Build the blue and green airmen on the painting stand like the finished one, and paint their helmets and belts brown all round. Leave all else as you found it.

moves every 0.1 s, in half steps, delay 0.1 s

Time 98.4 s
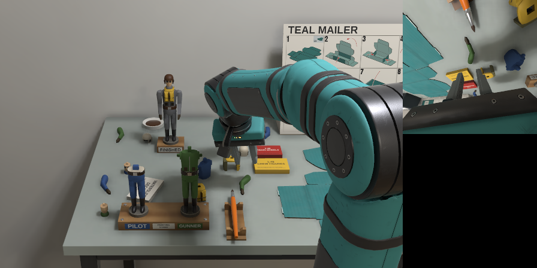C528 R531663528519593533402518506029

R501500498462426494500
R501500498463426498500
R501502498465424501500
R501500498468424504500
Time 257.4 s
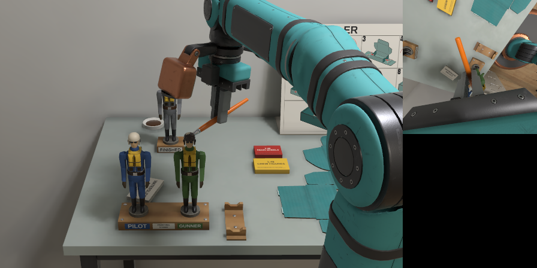C528 R513625505492600495563501422010

R516498494
R516498494
R512498495
hold
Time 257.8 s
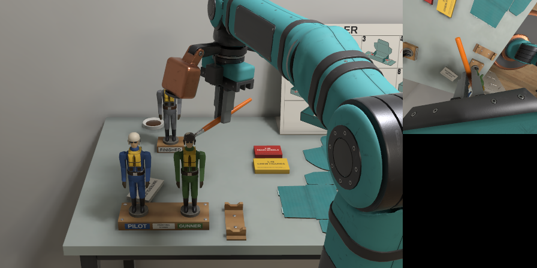C528 R516625505492600495563501422010

R504498501
R503496505
R501486504
R500472500503502497500
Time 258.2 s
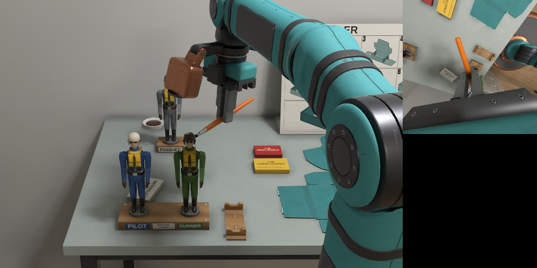C528 R516625506493600494564500423010

R496456491515502481500
R490446483531500463500
R483442477540500451500
R480444476541500449500
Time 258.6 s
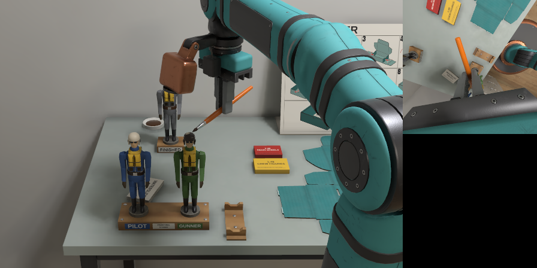C528 R515617504508599506563499423010

R484464481528500466500
R492488485
R494502490503500497500
R491502494
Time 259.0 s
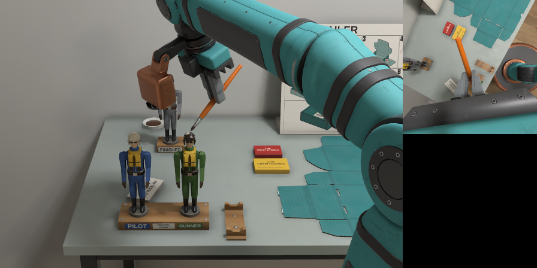C528 R512612501527594522563500422010

R489500493
R489502489
R492502485
R496504482
